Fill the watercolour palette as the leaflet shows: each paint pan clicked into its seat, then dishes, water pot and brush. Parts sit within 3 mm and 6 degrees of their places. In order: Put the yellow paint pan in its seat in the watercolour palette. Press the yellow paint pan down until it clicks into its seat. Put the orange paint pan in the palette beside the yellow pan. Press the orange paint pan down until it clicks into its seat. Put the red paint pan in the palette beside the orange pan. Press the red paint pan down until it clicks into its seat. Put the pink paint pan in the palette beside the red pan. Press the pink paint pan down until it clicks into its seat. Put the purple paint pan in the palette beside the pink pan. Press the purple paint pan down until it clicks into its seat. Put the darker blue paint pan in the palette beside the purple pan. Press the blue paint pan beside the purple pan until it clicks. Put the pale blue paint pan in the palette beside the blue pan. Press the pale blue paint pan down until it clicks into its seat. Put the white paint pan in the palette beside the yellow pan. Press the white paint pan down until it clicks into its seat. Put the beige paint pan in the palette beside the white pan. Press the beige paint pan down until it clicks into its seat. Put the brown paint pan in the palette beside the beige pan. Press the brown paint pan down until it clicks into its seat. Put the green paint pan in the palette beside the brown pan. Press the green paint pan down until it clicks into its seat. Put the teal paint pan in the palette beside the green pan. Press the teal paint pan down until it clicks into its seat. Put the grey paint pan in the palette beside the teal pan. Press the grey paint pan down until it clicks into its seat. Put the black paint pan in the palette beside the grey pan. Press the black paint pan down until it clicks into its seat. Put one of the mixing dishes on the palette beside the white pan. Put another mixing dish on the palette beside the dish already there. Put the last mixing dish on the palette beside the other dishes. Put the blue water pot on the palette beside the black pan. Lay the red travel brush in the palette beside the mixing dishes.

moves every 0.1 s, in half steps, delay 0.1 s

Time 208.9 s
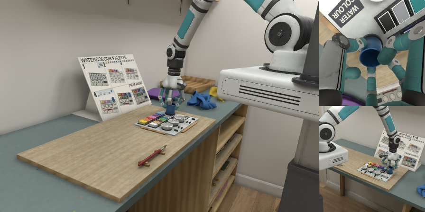C516 R520587564500600500412500548038t500472647i526492608m516521647r484521646l474492609e556443513

Rt500491498m503504499r497504499
Rt500493497m503505499r497505499
Rt500496500m504506500r496506501
Rt500500501m503504501r498504501
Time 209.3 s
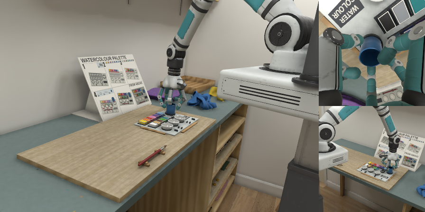C516 R520587564500600500412500548051t500463645i526492608m519526646r480526645l474492609e556443513

Rt500501502m501502501
Rt500503501
hold
Rt500501500
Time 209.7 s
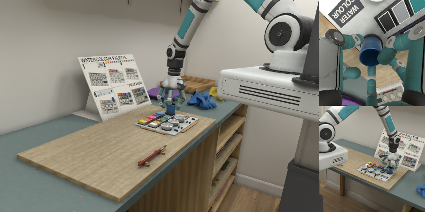C516 R520587564500600500412500548053t500465647i526492608m520528647r479528646l474492609e556443513

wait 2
R503472500
R503446500
R503438498
R503448498
